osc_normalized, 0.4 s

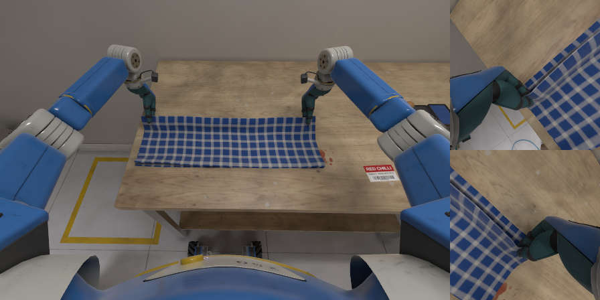R 610 -308 925, -65 0 -76, 76 -1 -65, 0, tips 14 39 125, 22 48 125, 4 50 126. L 617 281 926, -65 0 -76, -76 0 65, 0, tips 14 -40 125, 21 -52 126, 4 -49 125. Base. Head 0 58. Camera 124 0 1498, 53 0 -85, 0 -100 0

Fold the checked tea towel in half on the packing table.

[0.040, -0.001, -0.094, 0.000, 0.000, 0.000, 1.00, 0.000, 0.000, 0.000, 0.000, 0.000, 0.000, 0.000, 0.000, 0.000, 0.045, 0.000, -0.095, 0.000, 0.000, 0.000, 1.00, 0.000, 0.000, 0.000, 0.000, 0.000, 0.000, 0.000, 0.000, 0.000, 0.000, 0.000, 0.000, 0.000, 0.000]
